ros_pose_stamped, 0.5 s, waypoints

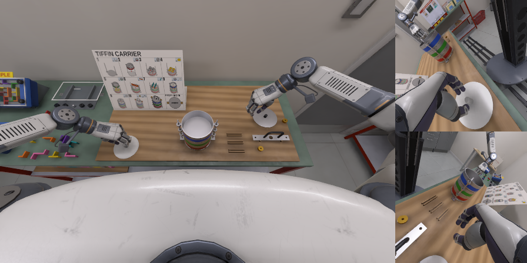R 472 -268 143, 0 0 -100, -20 98 0, 19, tips 15 30 124, 24 64 125, 7 64 125, -10 40 66, -21 39 59. L 349 362 63, 0 0 -100, 0 100 0, 31, tips 15 -24 124, 23 -70 125, 6 -70 125, -10 -40 66, -21 -39 59. Base. Head 0 63. Camera 113 0 648, 45 0 -89, 0 -100 0
right_pose: {position: {x: 0.4725, y: -0.2682, z: 0.1434}, orientation: {x: -0.099, y: 0.995, z: 0.002, w: 0.001}}
right_gripper: {position: 0.0192}
right_thumb: {thumb_x: 0.0151, thumb_y: 0.0296, thumb_z: 0.1245}
right_index: {index_x: 0.0240, index_y: 0.0637, index_z: 0.1251}
right_middle: {middle_x: 0.0066, middle_y: 0.0640, middle_z: 0.1254}
right_ring: {ring_x: -0.0095, ring_y: 0.0400, ring_z: 0.0657}
right_little: {little_x: -0.0209, little_y: 0.0392, little_z: 0.0593}
left_pose: {position: {x: 0.3487, y: 0.3620, z: 0.0633}, orientation: {x: -0.002, y: 1.000, z: -0.001, w: 0.001}}
left_gripper: {position: 0.0309}
left_thumb: {thumb_x: 0.0145, thumb_y: -0.0240, thumb_z: 0.1240}
left_index: {index_x: 0.0234, index_y: -0.0700, index_z: 0.1250}
left_middle: {middle_x: 0.0059, middle_y: -0.0697, middle_z: 0.1252}
left_ring: {ring_x: -0.0097, ring_y: -0.0403, ring_z: 0.0662}
left_little: {little_x: -0.0211, little_y: -0.0386, little_z: 0.0591}
base: {forward: 0.0000, left: 0.0000, turn_left: 0.000}
head: {pan: 0.001, tilt: 1.101}

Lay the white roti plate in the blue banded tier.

right_pose: {position: {x: 0.4726, y: -0.2679, z: 0.1435}, orientation: {x: -0.100, y: 0.995, z: 0.002, w: 0.001}}
right_gripper: {position: 0.0198}
right_thumb: {thumb_x: 0.0148, thumb_y: 0.0297, thumb_z: 0.1245}
right_index: {index_x: 0.0241, index_y: 0.0644, index_z: 0.1251}
right_middle: {middle_x: 0.0066, middle_y: 0.0639, middle_z: 0.1255}
right_ring: {ring_x: -0.0096, ring_y: 0.0399, ring_z: 0.0656}
right_little: {little_x: -0.0214, little_y: 0.0392, little_z: 0.0587}
left_pose: {position: {x: 0.3492, y: 0.3622, z: 0.0445}, orientation: {x: -0.006, y: 1.000, z: -0.001, w: -0.003}}
left_gripper: {position: 0.0169}
left_thumb: {thumb_x: 0.0147, thumb_y: -0.0303, thumb_z: 0.1240}
left_index: {index_x: 0.0234, index_y: -0.0626, index_z: 0.1250}
left_middle: {middle_x: 0.0059, middle_y: -0.0603, middle_z: 0.1252}
left_ring: {ring_x: -0.0098, ring_y: -0.0401, ring_z: 0.0655}
left_little: {little_x: -0.0209, little_y: -0.0386, little_z: 0.0591}
base: {forward: 0.0000, left: -0.0001, turn_left: 0.000}
